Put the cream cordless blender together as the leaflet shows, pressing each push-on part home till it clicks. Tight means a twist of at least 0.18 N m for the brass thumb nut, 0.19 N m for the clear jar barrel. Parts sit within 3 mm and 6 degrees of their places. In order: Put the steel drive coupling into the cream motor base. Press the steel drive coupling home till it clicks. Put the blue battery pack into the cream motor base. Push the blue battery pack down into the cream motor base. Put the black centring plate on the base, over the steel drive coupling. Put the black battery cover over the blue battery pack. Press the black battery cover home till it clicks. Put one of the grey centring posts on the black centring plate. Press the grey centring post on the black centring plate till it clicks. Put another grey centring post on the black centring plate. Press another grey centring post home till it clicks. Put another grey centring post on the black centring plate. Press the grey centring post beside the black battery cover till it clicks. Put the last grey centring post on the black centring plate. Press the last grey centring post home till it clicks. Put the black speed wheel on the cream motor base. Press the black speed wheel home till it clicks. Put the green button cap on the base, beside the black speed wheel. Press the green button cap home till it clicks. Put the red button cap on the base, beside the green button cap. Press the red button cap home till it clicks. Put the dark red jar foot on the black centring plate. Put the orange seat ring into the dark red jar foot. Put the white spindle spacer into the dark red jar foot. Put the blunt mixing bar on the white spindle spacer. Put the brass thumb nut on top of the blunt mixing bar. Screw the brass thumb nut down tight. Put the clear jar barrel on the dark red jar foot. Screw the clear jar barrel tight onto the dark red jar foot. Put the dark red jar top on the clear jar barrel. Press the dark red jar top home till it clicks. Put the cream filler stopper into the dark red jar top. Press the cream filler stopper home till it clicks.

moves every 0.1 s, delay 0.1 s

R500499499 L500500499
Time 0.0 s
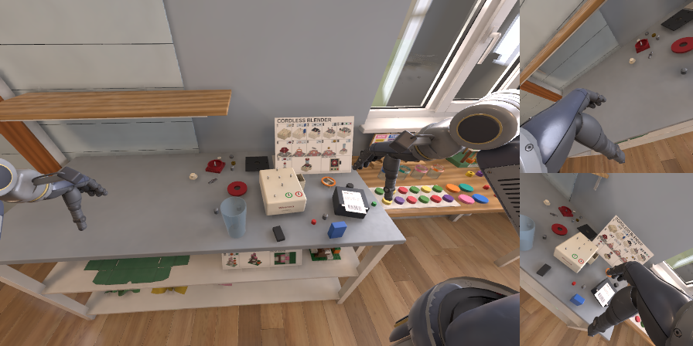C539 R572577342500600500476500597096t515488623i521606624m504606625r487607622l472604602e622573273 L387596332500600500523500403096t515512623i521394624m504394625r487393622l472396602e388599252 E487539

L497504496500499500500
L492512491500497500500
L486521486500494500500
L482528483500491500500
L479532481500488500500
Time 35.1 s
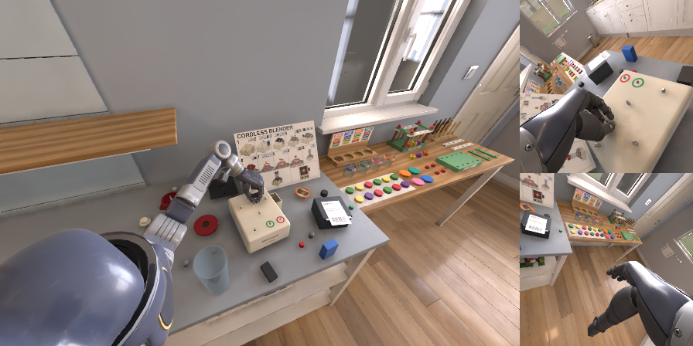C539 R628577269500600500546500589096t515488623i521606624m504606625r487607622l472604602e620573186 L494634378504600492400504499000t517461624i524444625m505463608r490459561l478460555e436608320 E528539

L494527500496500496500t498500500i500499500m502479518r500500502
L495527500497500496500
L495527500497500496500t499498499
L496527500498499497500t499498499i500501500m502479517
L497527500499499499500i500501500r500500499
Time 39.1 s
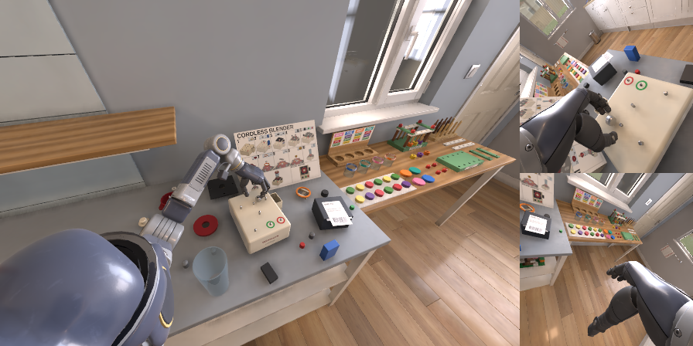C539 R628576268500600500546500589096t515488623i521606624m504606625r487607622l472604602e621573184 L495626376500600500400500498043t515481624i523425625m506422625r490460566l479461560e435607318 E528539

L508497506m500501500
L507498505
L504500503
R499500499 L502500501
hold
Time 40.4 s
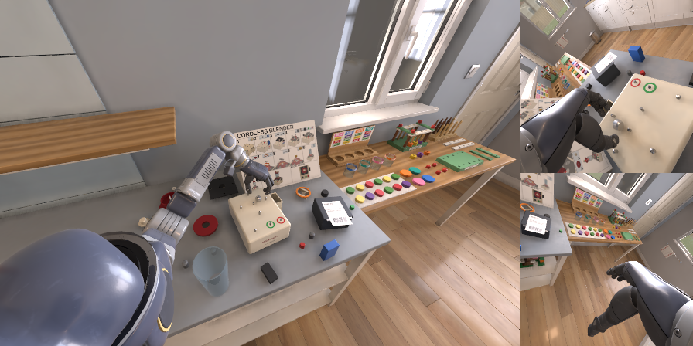C539 R628576268500600500546500589096t515488623i521606624m504606625r487607622l472604602e621573183 L498626379500600500400500498048t515488625i522417627m506433620r490460566l479461560e438605321 E528539

Lt501521498i494482497m500518459
Li498491498m500507476
Lt500504499i498497499m501501490
hold
Lt500499500i499501500m501500498
L499500499503503500500t500491501i499509501m500500499
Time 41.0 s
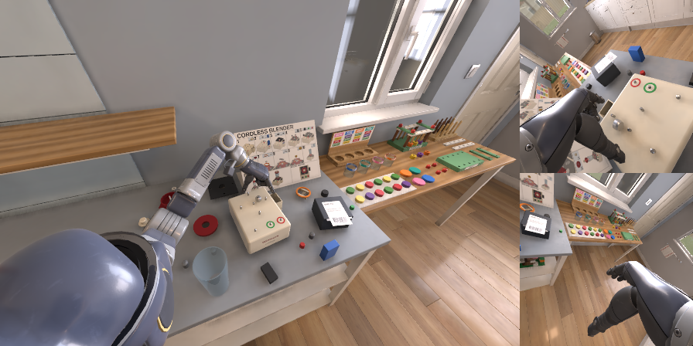C539 R628576268500600500546500589096t515488623i521606624m504606625r487607622l472604602e621573183 L498626379500600500400500498071t515512623i516395624m506456575r490460566l479461560e438605321 E528539

L499500498507507500500t500488501i499512501
L499500496511511499500t500485501i500510500
L498501496515514498500t500487500
L498502496517516497500t500487500i500508499
L498502496517516496500t500487500i500511500
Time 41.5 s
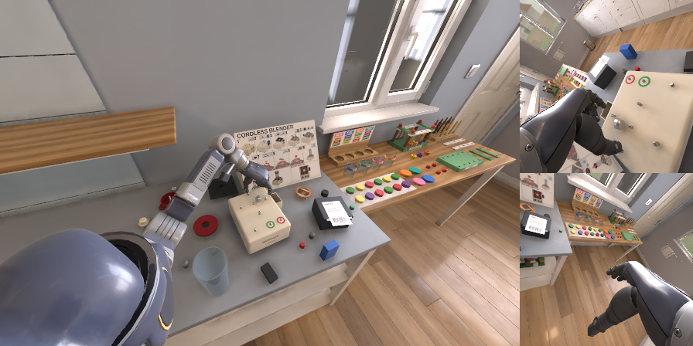C539 R628576268500600500546500589096t515488623i521606624m504606625r487607622l472604602e620573183 L498626379503599516401500514048t515496625i515410626m506456574r490460566l479461560e436607318 E528539

L497501496516516495500t500489500i500512500
L497502497516516494500t500497500i500510500
L497502497516516493500t500498500i500505500
L497502497515516492500t500498500i500503500e494508487
L496502498515516491500
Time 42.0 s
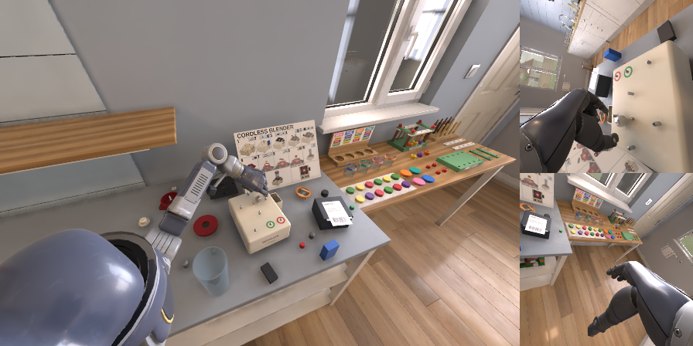C539 R628576268500600500546500589096t515488623i521606624m504606625r487607622l472604602e621573184 L498627378522588543410500544028t515483624i515424625m506456574r490460566l479461560e434614310 E528539

L496503498514517490500t500495499i500508499m500500499r500500499l500499499
L497502498512515491500t500499500i500501500m500500499r501500500l500499500
L497502499510512492500m500500501r501500500
L498501499507509493500m500500501r500500501
L498501499505506495500
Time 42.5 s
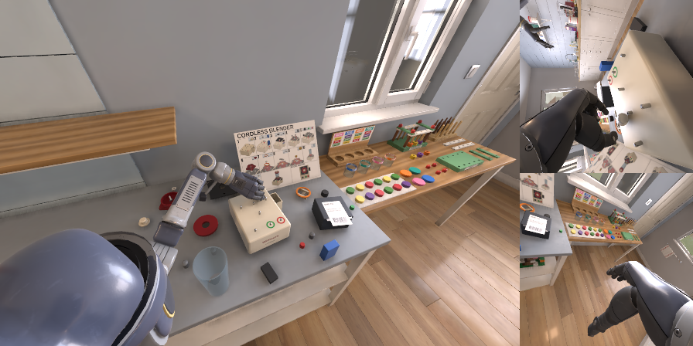C539 R628576268500600500546500589096t515488623i521606624m504606625r487607622l472604602e621573184 L498627378549569553426500568023t515480624i515427625m506457574r491460566l479461560e433618305 E528539

L499500499503504498500
L499500499
L499500500500500500500
hold
Lt500498500i500501500
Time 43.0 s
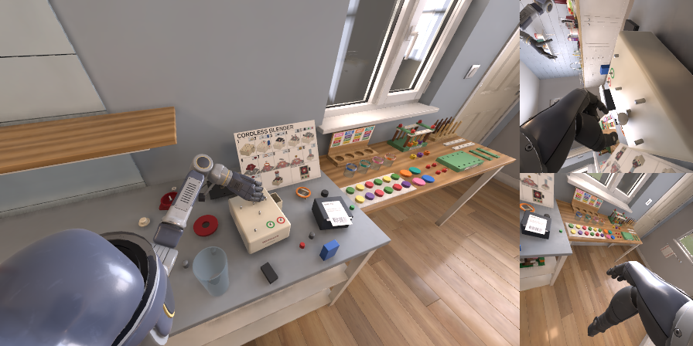C539 R628576268500600500546500589096t515488623i521606624m504606625r487607622l472604602e621573184 L498628378555564553431500572024t515481624i515426625m506457575r490460567l479460560e433618304 E528539

L500503499t500495499i500504499m500500499r500500499
L499507499t500499500i500501500m500500499
L499511499m500499500
L499513499t500501500m500500501
L499511499
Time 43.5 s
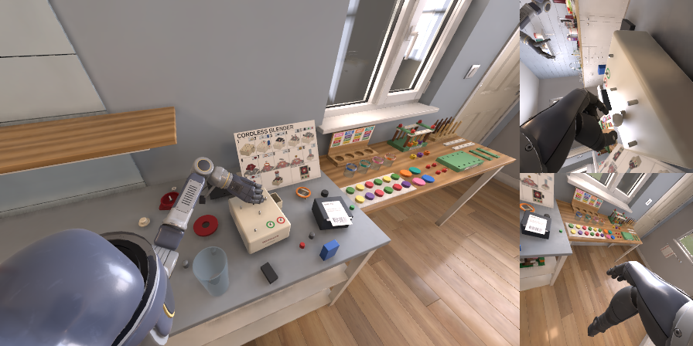C539 R628576268500600500546500589096t515488623i521606624m504606625r487607622l472604602e621573184 L498631378555564553431500572022t515479624i515427625m506456574r490460566l479460560e434619303 E528539

L499508499
L500504499
hold
hold
L499500500t500499500i500502500
L499501500t500496500i500505500
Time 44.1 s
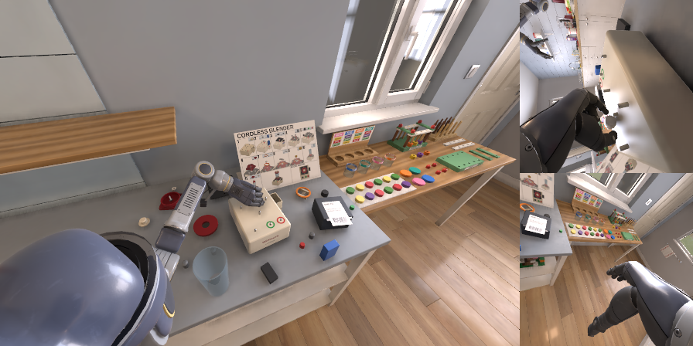C539 R628576268500600500546500589096t515488623i521606624m504606625r487607622l472604602e621573184 L498635378555564553431500572022t515479624i515427625m506457575r490460566l479460560e435620302 E528539

L499500499500500499500
Lt500496500i500505500
Lt500497500i500505500
Lt500497500i500505500
Lt500497500i500506500
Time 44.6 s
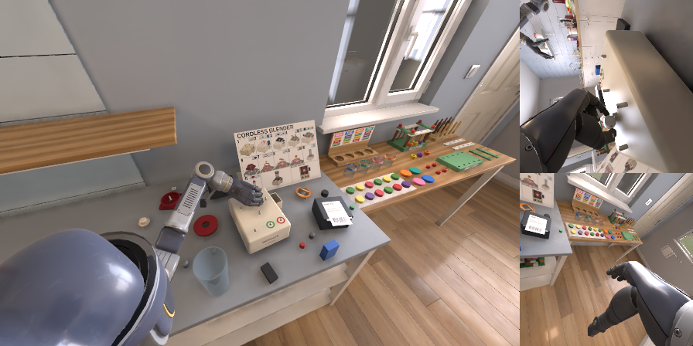C539 R628576268500600500546500589096t515488623i521606624m504606625r487607622l472604602e621573184 L498635378556564553431500572014t515474624i516433626m506457575r490460566l479460560e435620302 E528539

Lt500496500i500504500
Lt500497499i500505498m500500499l500500499
Lt500492498i501509497m500500497r500499498l500500498
Lt501488497i502513496r500500497l501500497
Lm500500497r500500497
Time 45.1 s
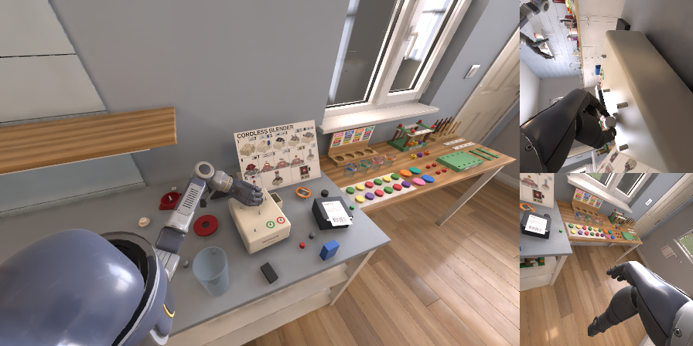C539 R628576268500600500546500589096t515488623i521606624m504606625r487607622l472604602e621573184 L498635378556564553431501572011t515473624i515437625m506456574r490460565l479460559e435620302 E528539

Lt501486496i502512496m500500497r500500497l501500498
L500495499i502513496m500500497r500500497l500500498
L501491498499499501500m500500497r500500497l500500498
L503489496497496504500m500500497r500500497l500500498
L505489494494494506500m500500497r500499497l500499498
